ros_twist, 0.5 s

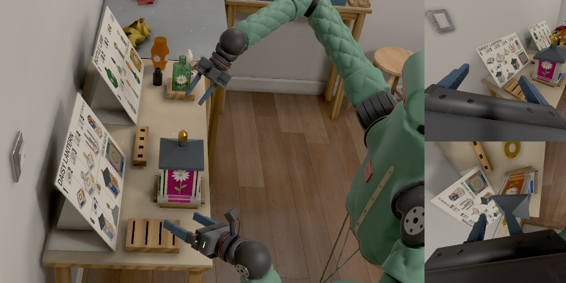R 669 -295 1045, 54 36 -77, -84 21 -49, 40. L 716 229 1038, 74 -67 -11, -64 -63 -43, 110. Camera 801 1237 2115, -10 -77 -63, -99 6 9

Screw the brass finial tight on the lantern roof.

right_twist: {linear: {x: -0.009, y: -0.028, z: 0.000}, angular: {x: 0.09, y: -0.11, z: -0.01}}
right_gripper: {position: 0.040}
left_twist: {linear: {x: 0.001, y: 0.000, z: -0.001}, angular: {x: 0.00, y: 0.00, z: 0.00}}
left_gripper: {position: 0.110}
